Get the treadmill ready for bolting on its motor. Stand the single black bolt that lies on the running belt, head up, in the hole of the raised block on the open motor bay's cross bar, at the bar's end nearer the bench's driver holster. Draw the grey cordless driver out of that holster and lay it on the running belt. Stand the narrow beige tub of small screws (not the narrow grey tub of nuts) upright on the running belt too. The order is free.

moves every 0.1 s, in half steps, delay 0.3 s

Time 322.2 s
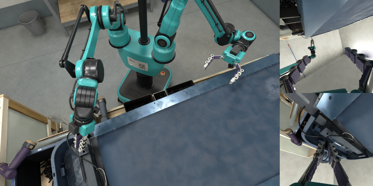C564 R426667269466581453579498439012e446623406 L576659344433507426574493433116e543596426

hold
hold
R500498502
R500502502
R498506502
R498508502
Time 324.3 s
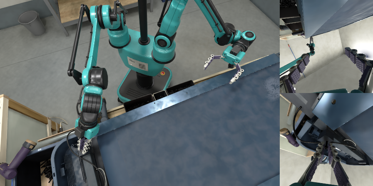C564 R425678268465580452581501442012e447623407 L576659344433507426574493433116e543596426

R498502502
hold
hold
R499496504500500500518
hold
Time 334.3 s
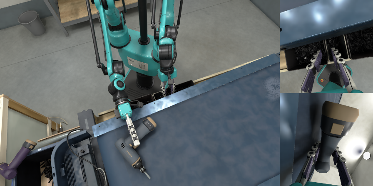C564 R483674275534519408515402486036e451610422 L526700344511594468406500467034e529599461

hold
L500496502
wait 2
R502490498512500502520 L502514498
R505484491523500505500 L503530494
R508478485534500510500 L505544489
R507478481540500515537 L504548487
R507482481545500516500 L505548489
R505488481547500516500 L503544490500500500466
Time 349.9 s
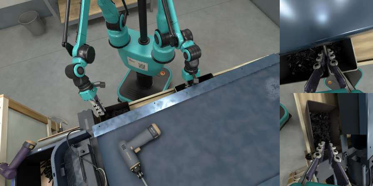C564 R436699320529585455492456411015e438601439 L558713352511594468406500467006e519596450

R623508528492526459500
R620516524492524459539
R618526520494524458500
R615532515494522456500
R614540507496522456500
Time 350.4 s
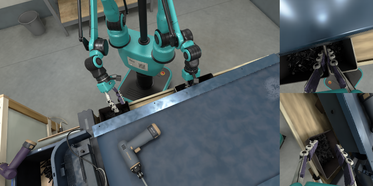C564 R460699327539573443463456418064e443598448 L558713352511594468406500467006e519596450

R609546499496520454514
R606550490498516454500
R602550480498514454500
R597546473500512456500
R588540468501510460500
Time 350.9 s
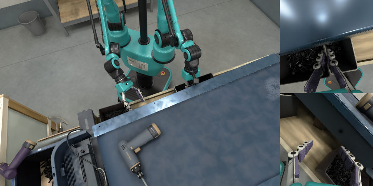C564 R484707328549557434438469428095e447600440 L558713352511594468406500467006e518596450

R580532465499506464500
R571526462500504468500
R564522465498502472500
R554518468499502476500
R535510479500502484500
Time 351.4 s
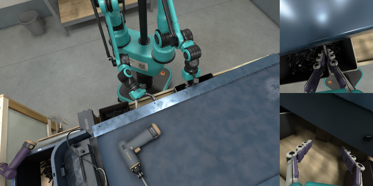C564 R503717322558540429426489433094e456612420 L558713352511594467406500467006e518596451

hold
R506498499499500496500
hold
hold
hold
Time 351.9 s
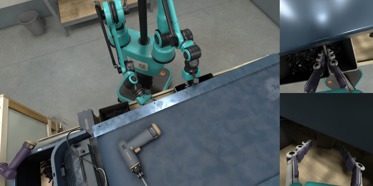C564 R512720316562532428424500435094e461621411 L558713352511594467406500467006e518596451

hold
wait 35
R509498491498500498500
R517498479493500495500
R524498472491498493500
R526496470491498491500
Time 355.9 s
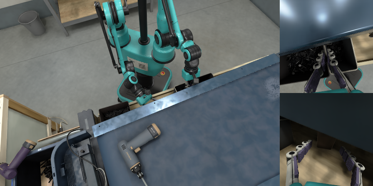C564 R512720316562532428425500434094e461621410 L558713352511594467406500467006e518596450

R526496470491498491500
R528496470491500491500
R528498470489500491500
R528498470489500491500
R526498470491498491500
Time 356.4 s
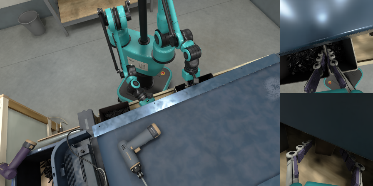C564 R517720310564524427425500434094e463626406 L558713352511594467406500467006e518596451

R524498472491498491500
R518496481
R509496491
hold
R500496502498500500460
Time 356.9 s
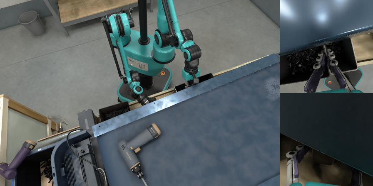C564 R523721304566516427426500433094e466633402 L558713352511594467406500467006e518596451

R500496502500500500460
R500496502500500500460
R500496502500500500460
R498496500500500500490
R498496500500500500490
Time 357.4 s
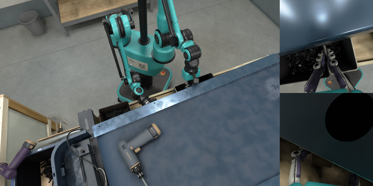C564 R524720303567514427426500433076e467634401 L558713352511594467406500467006e518596451

R498496500500500500490
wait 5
R487496510500504500500
R472496520502506502500
R456496532507510505500
R443494544512512511500
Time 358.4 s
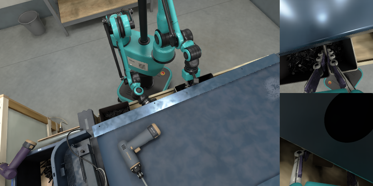C564 R524720303567514427426500433076e467634401 L558713352511594467406500467006e518596451

R434494551516514514500
R429492554521514517500
R427492556523516517500
R430492560522514515500
R436492563522514515500
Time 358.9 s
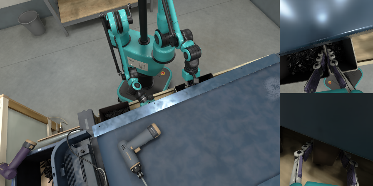C564 R516721308561523424422500438076e464628405 L558713352511594467406500467006e518596451

R443492568520512513500
R455494571520506511500
R465490571515502510500
R476490562513500508500
R482490549511500507500
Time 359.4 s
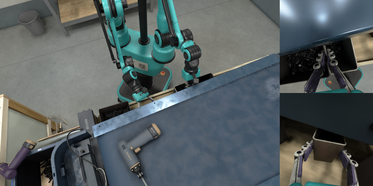C564 R502720320549542423416500446076e459615417 L558713352511594468406500467006e518596451

R490492532
hold
hold
hold
hold
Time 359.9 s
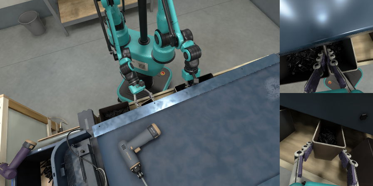C564 R496720331545552427415500448076e457608426 L558713352511594468406500467006e519596450

hold
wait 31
R500496502498500500520
hold
hold
hold
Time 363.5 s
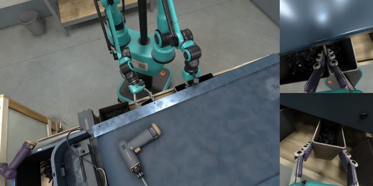C564 R496720332545552428415500448076e457608426 L558713352511594468406500467006e518596450

R502492500500498500500
R503480495
R507468491
R509462489500498502500
R507466489
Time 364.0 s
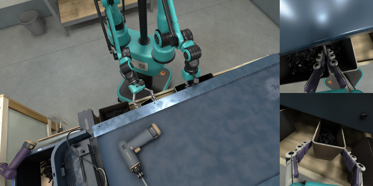C564 R496720332545552427415500447096e457608426 L558713352511594468406500467006e519596450

R505478493
hold
hold
R500496502500500500460
R500496502500500500460
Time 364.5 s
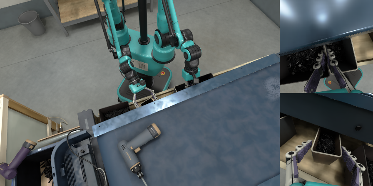C564 R498714329545553428416499446096e456605431 L558713352511594468406500467006e519596450

R498496502500500500460
hold
R500496502500500500460
R500496502500500500490
R500496502500500500490
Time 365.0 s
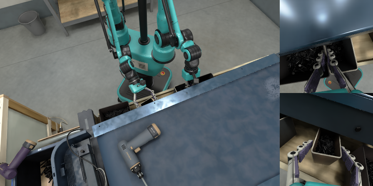C564 R498714329545553428416499446083e455605431 L558713352511594468406500467006e519596450

R500496502500500500490
hold
hold
hold
hold
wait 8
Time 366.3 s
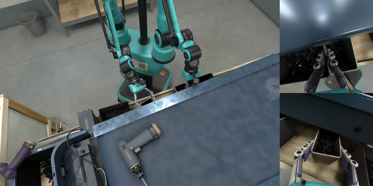C564 R498714329545553428416499446077e455605432 L558713352511594468406500467006e519596450

hold
hold
hold
hold
hold
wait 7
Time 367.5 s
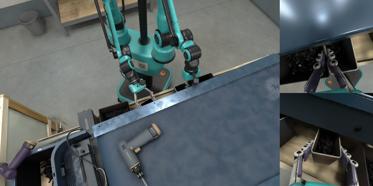C564 R498714329545553428416499446077e455605432 L558713352511594468406500467006e519596450

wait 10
R501490508508504503500
R500484512517508508500
R499474520526512513500
R496464527530514516500
R491462536526512513500
R486464544515508508500
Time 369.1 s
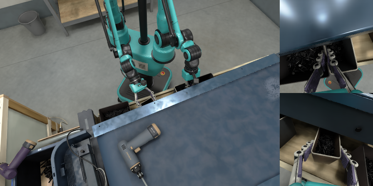C564 R498713330541559431414500449077e456603434 L558713352511594468406500467006e518596450

R479468551
R474472558500502500500
R470472563
R470464565498500498500
R473452556
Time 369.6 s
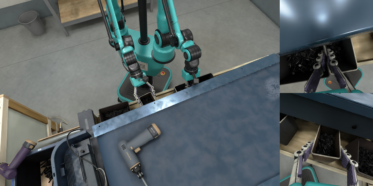C564 R495708337531572438411500455077e453598449 L558713352511594468406500467006e519596450

R478440545494500497500
R484428532492500497500
R491416521489500495500
R494402515489500495500
R497390510489500495500
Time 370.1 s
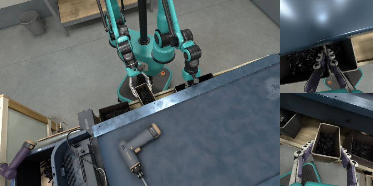C564 R490700349532572439411500455077e448595465 L558713352511594468406500467006e519596450

R497380508489500495500
R499376506489500495500
R499374506489500495500
R499374506487500496500
R499374504487500494500
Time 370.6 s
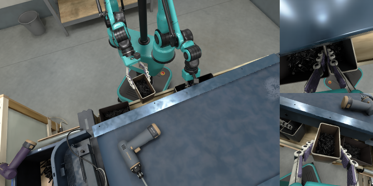C564 R488680352533569435411500455077e442595484 L558713352511594468406500467006e519596450

R502376500487500494500
R518390481
R537408459492498497500
R556440434
R566466420495494497500
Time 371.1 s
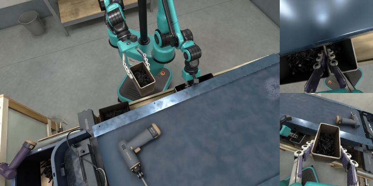C564 R488656352535564432411500454077e439598497 L558713352511594468406500467006e519596450

R569484414
R571490414498494498500
R571492414
R573492413498496500500
R573494413498496498500
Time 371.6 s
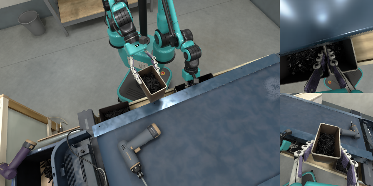C564 R500648337537563432412501452077e442595484 L558713352511594468406500467006e519596450

R571494414498494498500
R571494414498494498500
R569494416
R566496420498496498500
R559504429496496499500
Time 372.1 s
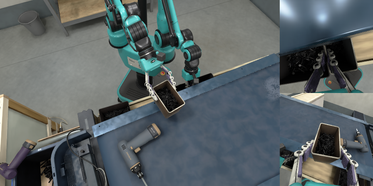C564 R515649318539565434414500449077e450595461 L558713352511594468406500467006e518597451

R543514446494496497500
R529526462489498493500
R515530480487500492500
R509532491487500492500
R502526500487500494500
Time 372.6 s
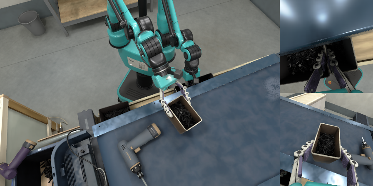C564 R528652302541564435415500447077e459600443 L558713352511594468406500467006e518597451

R497520506489500493500
R495512511489500493500
R494510513489500493500
R495504511
hold
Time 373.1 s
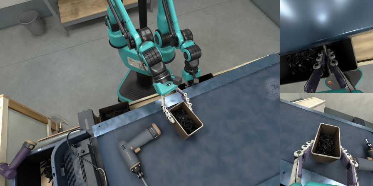C564 R530660300544557430415501447077e460602440 L558713352511594468406500467006e518597451

hold
hold
hold
hold
hold
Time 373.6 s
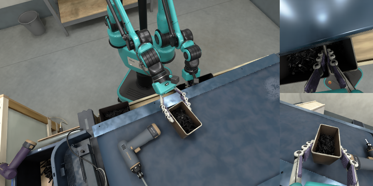C564 R530661301545553428415500447077e459601441 L558713352511594468406500467006e518596451

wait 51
R499492504500500500500
hold
hold
hold
hold
hold
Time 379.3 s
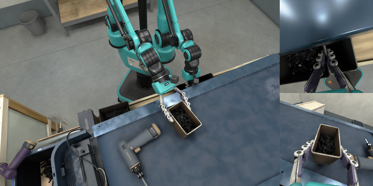C564 R529661301545553428415500447077e459601441 L558713352511594468406500467006e518596451

hold
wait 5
R499492504500500500521 L498498502
R499496504 L481498496
L462498489
L441498484
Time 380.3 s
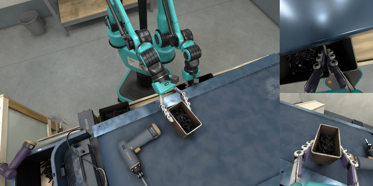C564 R529661301545553428415500447077e459601441 L558713352511594468406500467006e518596451

R494500503 L426496478
R481498523 L418496477
R468498547 L418494475
R457496568 L420492477499502504500
R449496582500500500460 L420492477
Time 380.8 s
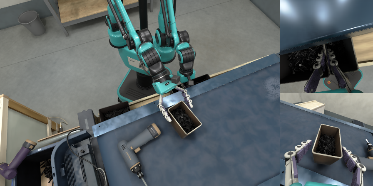C564 R530661302545553428415500447098e459601441 L551713349514594469406502465006e521596451

R434502582503500504460 L422490476
R421512575505502507460 L422490478
R401528562510502515460 L426490478
R386544550513504522460 L433488481496502503524
R376554541518502526460 L452488486
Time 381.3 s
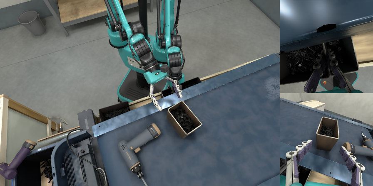C564 R519661315544554428415499447087e453597453 L537714344514594469406502465006e525596447

R373560533520502528468 L469488492
R375568527520502528500
R377572519522502527500 L498492502
R381578512522502525500 L499476508
R382582506524500525500 L496454513
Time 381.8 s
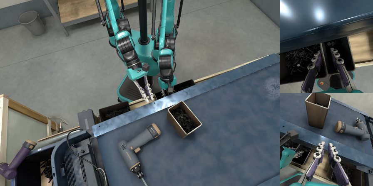C564 R495672324534567434415491448012e448595463 L527713341513594468406501466030e527595444

R385586500523500523500 L495436519
R392586491523498523500 L497426525
R413584484521498517500 L513422535
R438578478516500514500 L531422546500500500500
R470570472509500509500 L539430549
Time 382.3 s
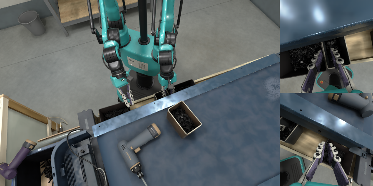C564 R471689325521581445417485446012e447596457 L526706342512594468406500466030e528596451

R495564466 L538442545
R516558468 L526462529
R531552474
R550534493
R566514511
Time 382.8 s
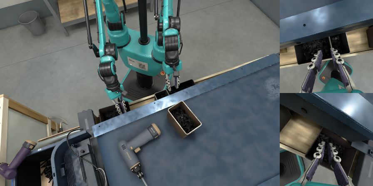C564 R462706319515586452419483444012e447600441 L532692351512594468406500466030e527603472

R578502526 L501496504
R585496531
R593496534
R593496534
R593498532
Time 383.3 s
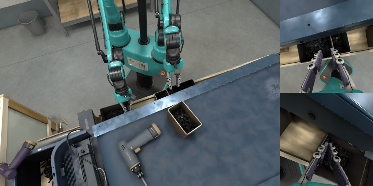C564 R472712319514587452419483444009e450602435 L533691352512594468406501466030e526605475

R591496532
R593498532
R589496532
R572484537
R548470540
